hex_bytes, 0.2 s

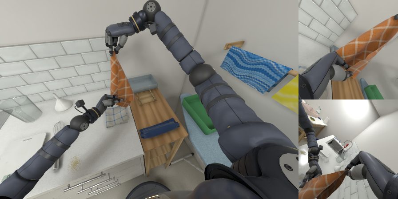R -161 186 462, -46 89 0, -83 -43 -37, 0, tips 11 41 125, 17 50 125, 6 45 63, -10 43 56, -22 41 51. L -158 414 412, 93 14 35, 35 1 -94, 0, tips 15 -38 125, 17 -52 126, 6 -45 63, -10 -43 56, -22 -41 51. Base. Head -20 46. Camera 1493, 0 72 70, 100 0 0

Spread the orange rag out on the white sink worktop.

81D7FE80A7E97F286AFFF80080080080080080080080080080080080080080080081080478A81C78E82CFFF800800800800800800800800800800800800800800800800800800800800
